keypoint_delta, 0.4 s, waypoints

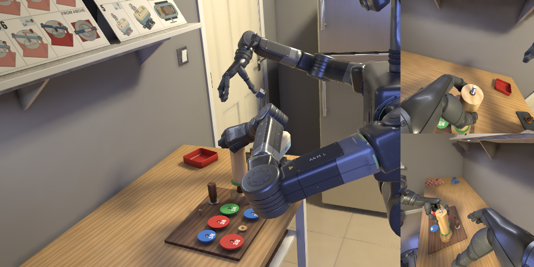R 96 397 1426, 17 87 -47, -94 0 -35, 96, tips 15 -12 123, 21 106 124, 4 106 125, -13 107 122, -28 104 102. L 58 514 1248, 2 69 72, 100 1 -3, 48, tips 16 -15 124, 24 -77 126, 6 -78 125, -10 -43 56, -22 -42 51. Base. Camera 751, -4 35 94, 99 12 0

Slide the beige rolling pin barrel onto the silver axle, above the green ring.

R500500500501499500501500501t500500500r500500500l500500500 L501501500511498501485498501t499509500i499490500m500490500r500501504l500501503 B500500500
